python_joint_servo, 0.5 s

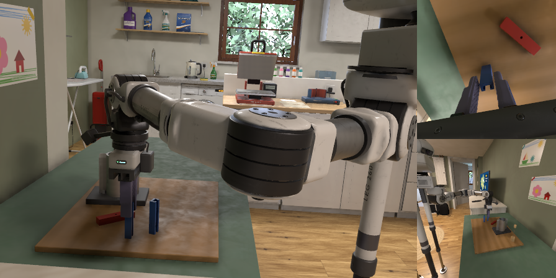R joints -43 91 85 113 87 94 123, 681 -107 74, 0 0 -100, -23 -97 0, 25. Torso joints 631. Base. Camera 671 621 372, -19 -96 -21, -98 18 5
arm.servo_j([-0.750, 1.587, 1.486, 1.978, 1.524, 1.643, 2.141])
arm.gripper.move(0.025)
torso.move(0.631)
base.move(0.000, 0.000, 0.000)

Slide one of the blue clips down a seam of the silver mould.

arm.servo_j([-0.743, 1.604, 1.466, 1.972, 1.501, 1.655, 2.137])
arm.gripper.move(0.000)
